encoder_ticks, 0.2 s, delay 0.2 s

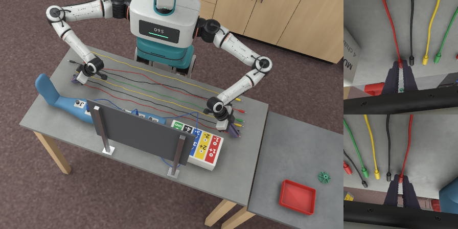R joints 98 58 -119 122 -111 104 -21, 357 -406 19, -4 -60 -80, 100 -6 0, 11. L joints 78 71 -93 110 -129 100 -53, 414 511 18, 4 60 -80, -100 6 0, 11. Torso joints 315. Base. Camera 1198 262 1449, -48 -6 -87, -26 96 8
3164,2704,697,3436,780,3232,1808,11,2933,2855,987,3297,586,3189,1444,11,315,0,0,2048

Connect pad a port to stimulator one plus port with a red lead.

3278,2725,807,3446,966,3246,1765,0,3001,2947,1078,3315,745,3188,1381,0,315,0,0,2048
